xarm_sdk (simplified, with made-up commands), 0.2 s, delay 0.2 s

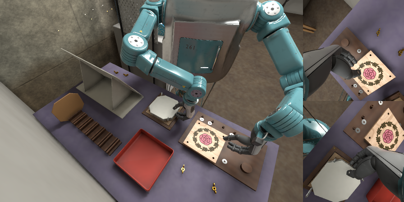R 378 -55 44, -27 -67 -69, 36 60 -72, 19, tips 15 30 125, 21 64 125, 4 63 126. L 524 168 96, -28 -67 -68, -26 -63 73, 24, tips 15 -27 125, 21 -66 125, 4 -66 125. Base. Camera 830 -54 656, -61 -18 -77, -25 97 -3
right.set_servo_cartesian([378.0, -55.2, 43.8, -134.1, 4.7, 153.5])
right.set_gripper_position(164)
right.move_thumb(14.9, 30.3, 124.6)
right.move_index(21.2, 64.4, 125.0)
right.move_middle(3.8, 63.3, 125.6)
left.set_servo_cartesian([523.9, 168.2, 96.0, 133.1, 0.0, -22.7])
left.set_gripper_position(213)
left.move_thumb(15.4, -27.1, 124.7)
left.move_index(21.1, -66.3, 125.4)
left.move_middle(3.8, -66.0, 125.0)
base.move(0.0, 0.0, 0.0)

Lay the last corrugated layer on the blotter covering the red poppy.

right.set_servo_cartesian([390.9, -57.4, 92.2, -135.5, 4.1, 153.6])
right.set_gripper_position(161)
right.move_thumb(14.8, 29.7, 124.3)
right.move_index(21.2, 63.6, 126.0)
right.move_middle(3.8, 63.4, 125.1)
left.set_servo_cartesian([523.9, 168.3, 96.0, 133.2, -0.2, -22.7])
left.move_thumb(15.5, -27.5, 124.7)
left.move_index(21.1, -65.9, 125.4)
left.move_middle(3.9, -65.5, 125.0)
base.move(-0.1, 0.0, 0.0)
